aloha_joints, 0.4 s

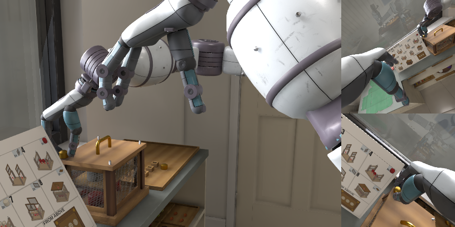R joints 123 4 -91 75 63 -76 68, 838 224 190, -4 -1 -100, 99 11 -4, 19, tips 21 38 154, 34 77 155, 9 77 154. L joints 12 79 65 120 90 -103 19, 459 546 411, 0 1 -100, -100 2 0, 119, tips 21 14 152, 30 -130 154, 6 -130 154. Torso joints 427. Base. Camera 230 1171 543, 30 -93 -23, -95 -31 0
[0.202, 1.373, 1.135, 2.103, 1.574, -1.793, 0.340, 1.00, 0.021, 0.014, 0.152, 0.030, -0.130, 0.154, 0.006, -0.130, 0.154, 2.144, 0.076, -1.586, 1.306, 1.094, -1.332, 1.186, 0.16, 0.021, 0.038, 0.154, 0.034, 0.077, 0.155, 0.009, 0.077, 0.154, 0.427, 0.000, 0.000, 0.000]

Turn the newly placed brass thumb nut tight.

[0.202, 1.373, 1.134, 2.103, 1.574, -1.792, 0.340, 1.00, 0.021, 0.014, 0.152, 0.030, -0.130, 0.154, 0.006, -0.130, 0.154, 2.159, -0.054, -1.612, 1.171, 1.074, -1.623, 1.655, 0.02, 0.022, 0.048, 0.151, 0.033, 0.073, 0.153, 0.009, 0.073, 0.152, 0.428, 0.000, 0.000, 0.000]
